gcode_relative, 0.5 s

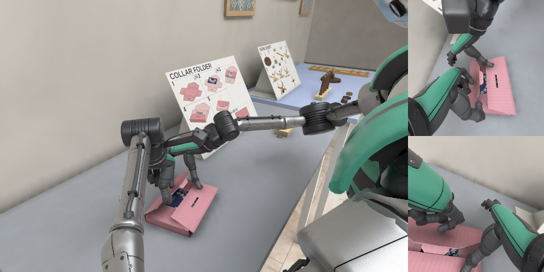R 539 27 849, 5 34 -94, 100 0 6, 96, tips 15 -37 106, 21 130 107, 4 131 108, -13 131 105, -30 124 85. L 474 116 882, -18 8 -98, -60 78 18, 30, tips 16 -16 107, 16 -78 108, 6 -43 74, -10 -40 66, -21 -39 59. Base. Camera 134 456 1289, 51 -73 -46, -81 -58 1

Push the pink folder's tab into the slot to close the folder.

T1 G91 G1 X0.0 Y0.0 Z0.0 A0.0 B0.0 C0.0 S95.8
T2 G91 G1 X-7.4 Y-2.6 Z-5.2 A1.1 B0.5 C1.4 S29.1
